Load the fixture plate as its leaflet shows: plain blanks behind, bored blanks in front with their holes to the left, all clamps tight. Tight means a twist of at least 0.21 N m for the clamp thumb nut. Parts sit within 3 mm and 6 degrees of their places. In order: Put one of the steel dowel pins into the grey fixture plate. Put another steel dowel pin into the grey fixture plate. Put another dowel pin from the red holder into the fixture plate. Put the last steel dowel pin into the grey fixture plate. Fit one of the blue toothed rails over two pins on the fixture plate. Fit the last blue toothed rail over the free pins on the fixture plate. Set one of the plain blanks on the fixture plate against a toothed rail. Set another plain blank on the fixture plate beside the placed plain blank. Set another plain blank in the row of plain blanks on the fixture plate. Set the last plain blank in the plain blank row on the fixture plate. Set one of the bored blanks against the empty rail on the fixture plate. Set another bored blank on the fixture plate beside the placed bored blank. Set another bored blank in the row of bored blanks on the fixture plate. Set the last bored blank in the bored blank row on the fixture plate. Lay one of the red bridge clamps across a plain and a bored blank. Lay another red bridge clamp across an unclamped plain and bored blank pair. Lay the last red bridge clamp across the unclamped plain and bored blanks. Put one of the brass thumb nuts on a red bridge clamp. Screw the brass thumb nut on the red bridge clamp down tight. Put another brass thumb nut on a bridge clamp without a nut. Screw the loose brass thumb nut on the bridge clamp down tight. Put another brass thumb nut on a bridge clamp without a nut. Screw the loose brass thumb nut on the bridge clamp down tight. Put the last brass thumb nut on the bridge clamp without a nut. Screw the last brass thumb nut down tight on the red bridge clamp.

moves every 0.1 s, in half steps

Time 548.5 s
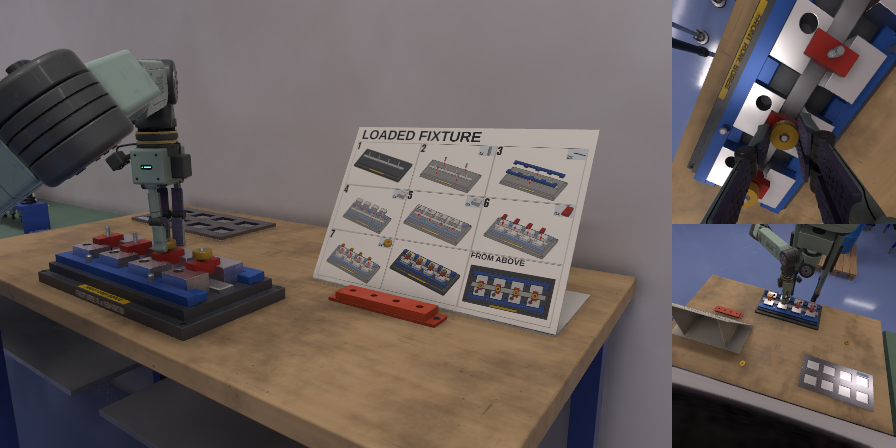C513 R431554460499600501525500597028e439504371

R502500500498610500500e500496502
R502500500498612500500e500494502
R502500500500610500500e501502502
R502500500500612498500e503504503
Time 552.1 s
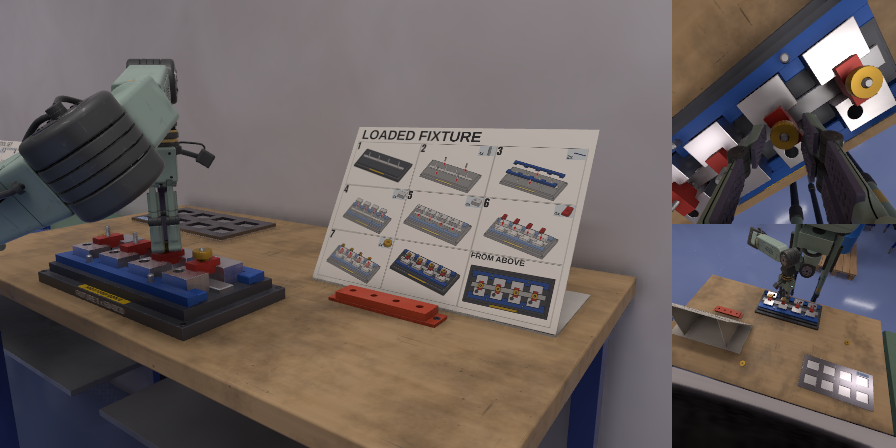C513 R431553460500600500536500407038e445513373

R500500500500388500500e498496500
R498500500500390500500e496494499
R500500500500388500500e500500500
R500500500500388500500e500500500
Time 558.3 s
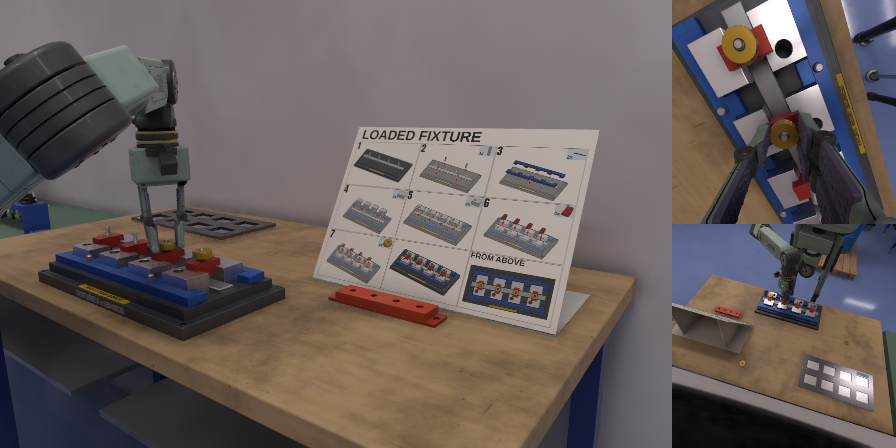C513 R431554460500600500411500455028e439503371

hold
hold
R500500500500502500515
R500500500500502500510
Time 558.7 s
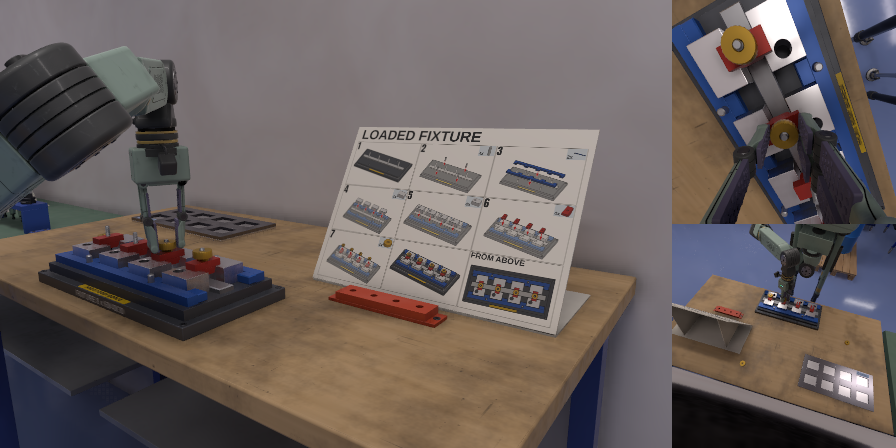C513 R431554460500600500411500455033e439503371

hold
hold
hold
R500498500
R500496500
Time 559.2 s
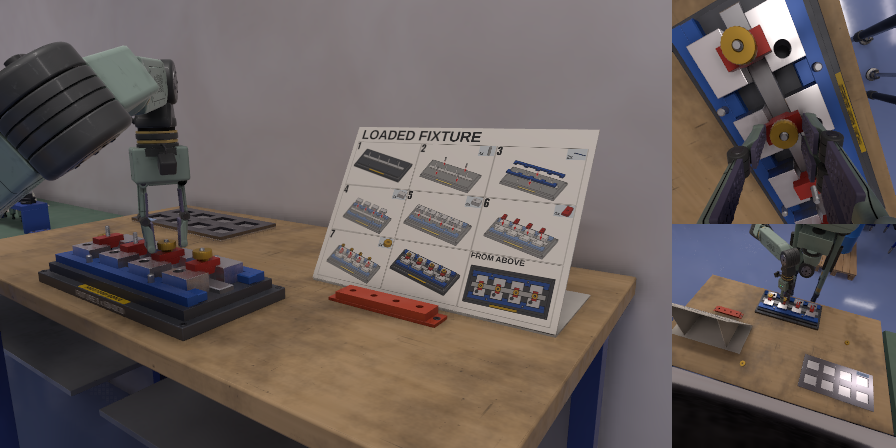C513 R431553460500600500410500456038e439503371

R500494500
R504480499500498500500
R509458498500496500500e501498502
R526456494500488500510e512516503
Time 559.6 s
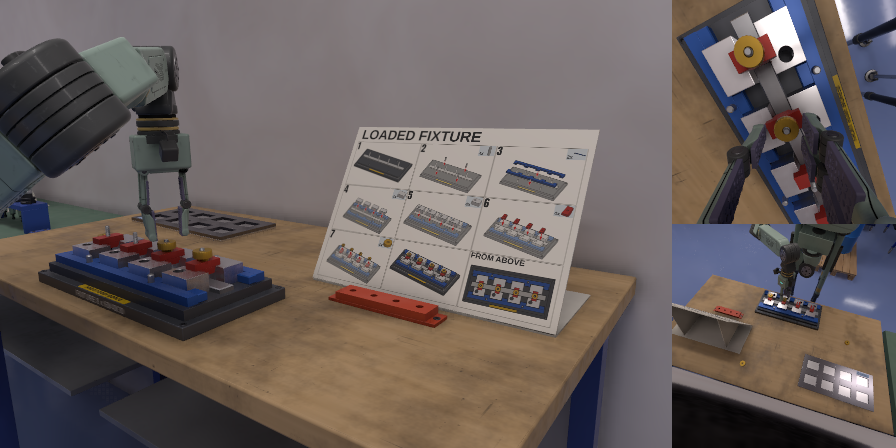C513 R432547460500600500411500453038e438502371

R552474488500476500500e517534498
R580494482500464502500e507528489
R600504478500458500500e499520485
R611510475500452498500e503524488
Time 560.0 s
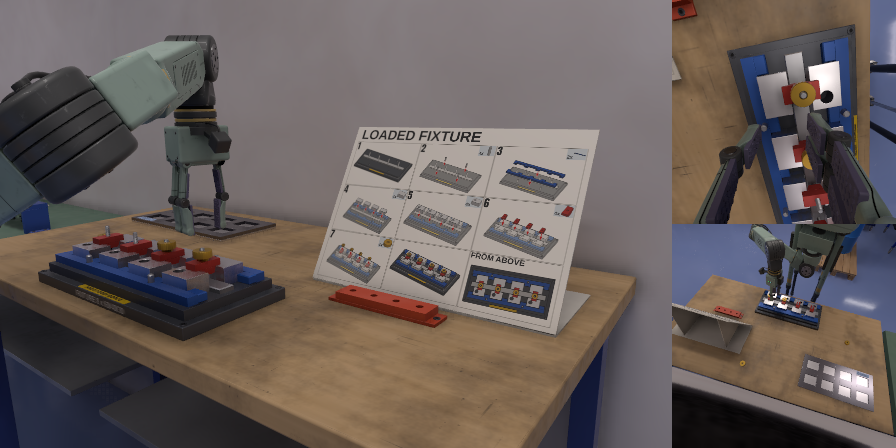C513 R447546457499600500424500435048e440508370

R613512473499450498500e502514492
R613520473499452498500e505516497
R609532474500454498500e504512499
R596540477500458498500e504508501
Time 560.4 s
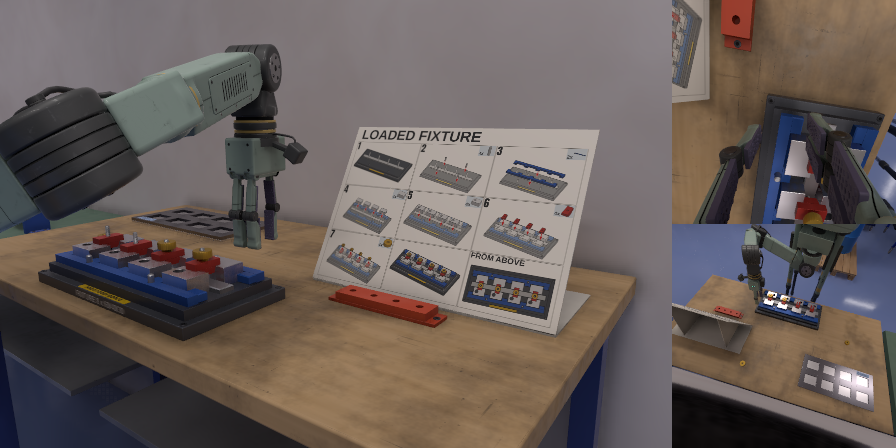C513 R473551450499600500455500411048e441512369

R578536481500466498500e506512501
R550526489499478498500
R524514495
hold
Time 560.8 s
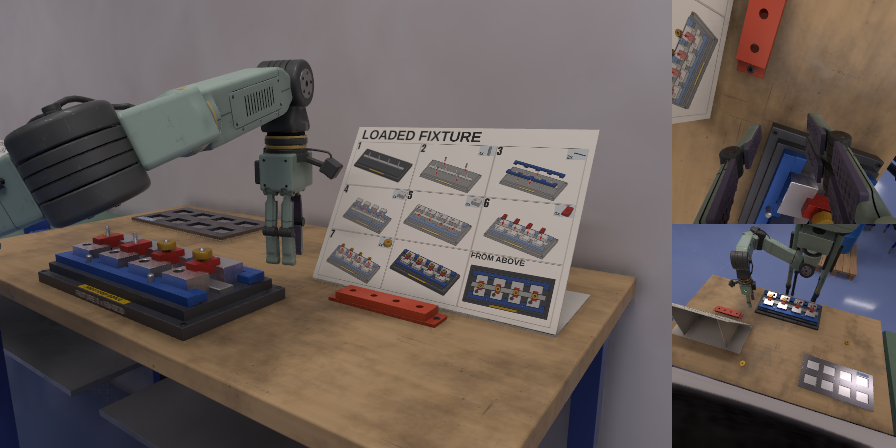C513 R482556448499600499467499405048e443514370

R500500500500500498500
hold
hold
B502502500
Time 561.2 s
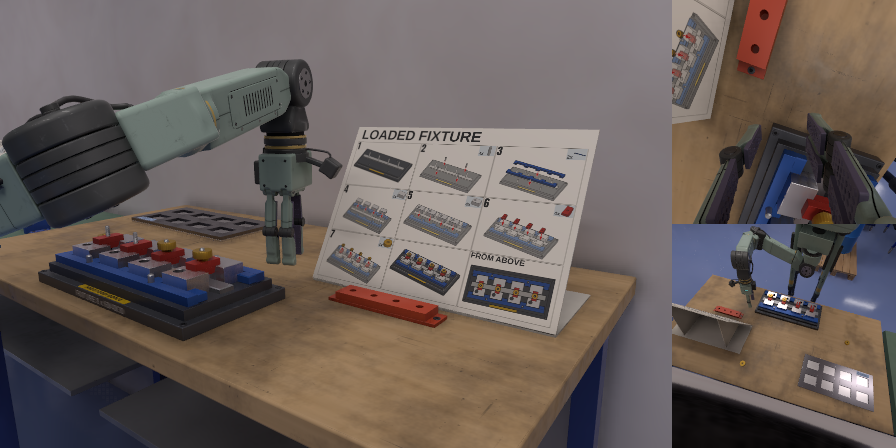C513 R482556448500600500467500405048e443514369

B505507500
B510514500
B515522500
B519529500
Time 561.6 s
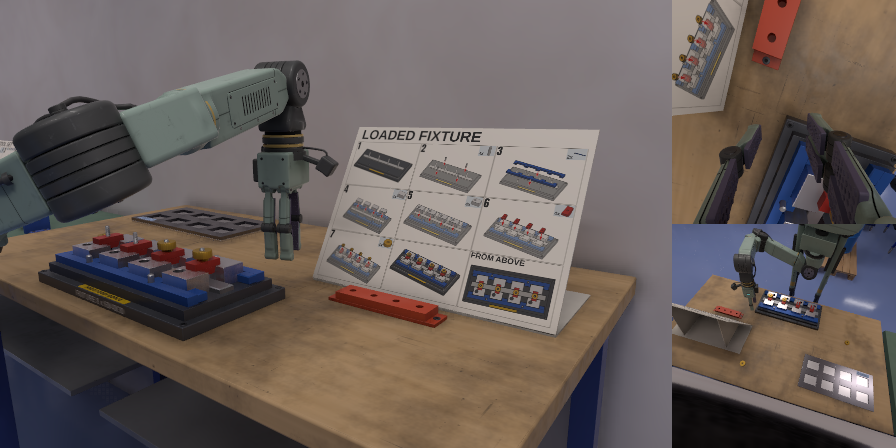C513 R480555456500600500467500405048e441514376

B523533500
B525536500
B527539500
B527540500
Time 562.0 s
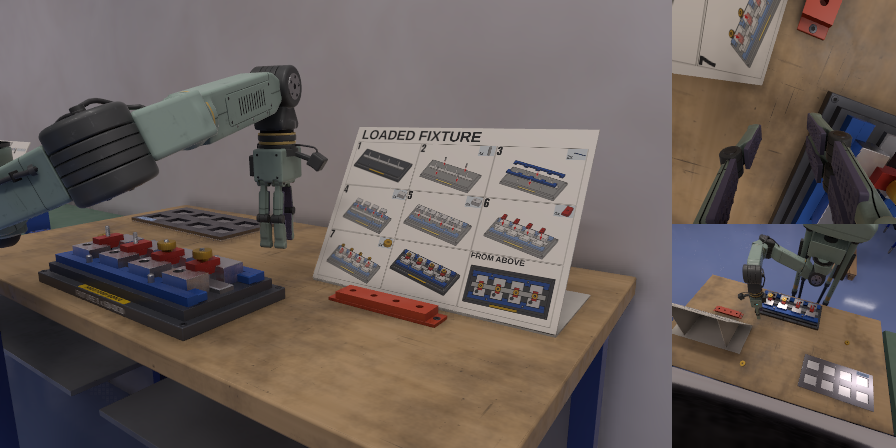C513 R476556475500600500467500405048e437514394

B527539500
B525537500
B522532501
B519528501
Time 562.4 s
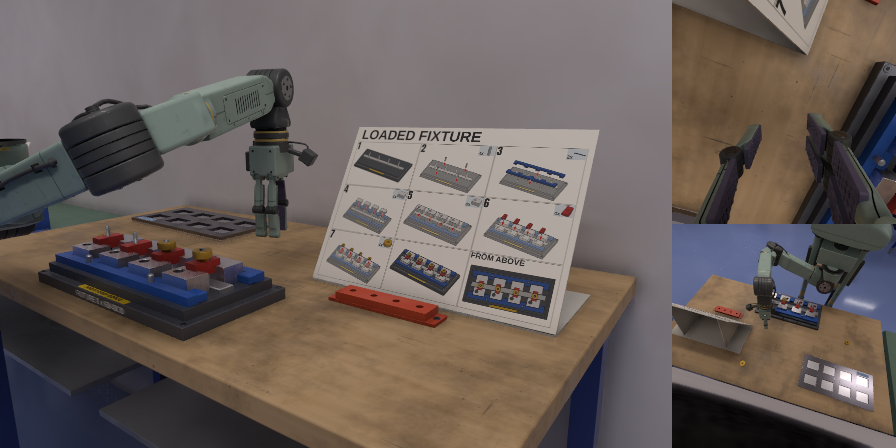C513 R472556492500600499468499405048e433514413

B514521500
B509514500
B505507500
hold
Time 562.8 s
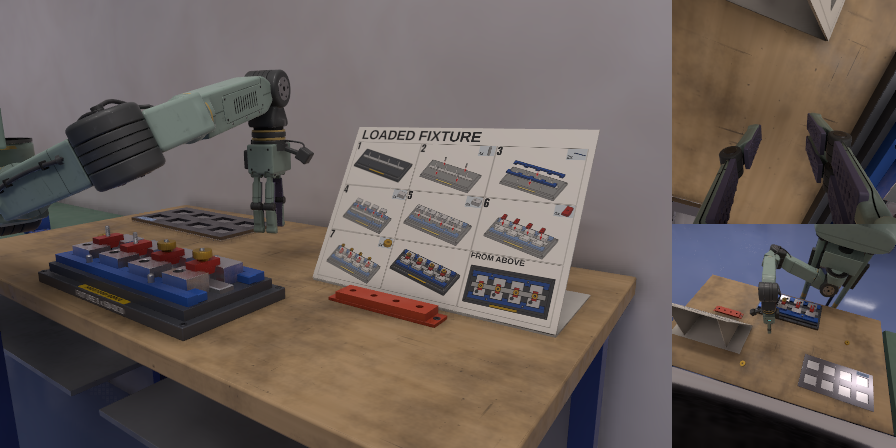C513 R470556500500600499468499405048e431514421

hold
hold
hold
hold
